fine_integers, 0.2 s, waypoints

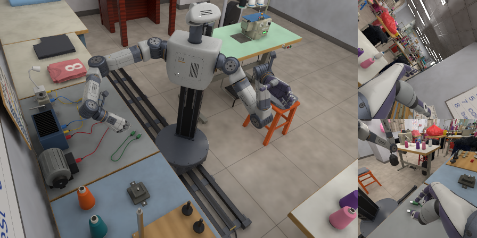R 502 -212 901, -61 18 -78, 29 96 -1, 13, tips 15 27 124, 15 66 125, 7 43 74, -10 40 66, -21 39 60. L 448 433 1268, 96 -23 13, -24 -97 1, 96, tips 15 12 123, 21 -106 124, 4 -106 125, -13 -107 122, -28 -104 102. Base. Camera 1285 243 1851, -69 -16 -71, -30 95 8
50176,-21237,90125,-3610,-24369,-1179,1260,1510,2721,12435,1517,6615,12524,655,4346,7447,-977,4036,6636,-2080,3934,5970,44782,43297,126773,19433,-2247,22179,9600,1502,1198,12309,2112,-10566,12424,397,-10620,12530,-1256,-10689,12154,-2816,-10437,10222,0,0,0

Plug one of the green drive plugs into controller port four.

49540,-20900,87165,-2452,-24817,-844,1281,1478,2675,12424,1510,6598,12490,567,4371,7423,-985,4034,6554,-2141,3938,5941,44798,43280,126771,19431,-2252,22179,9600,1502,1195,12310,2112,-10563,12425,397,-10617,12530,-1257,-10692,12153,-2816,-10436,10223,10,16,-2
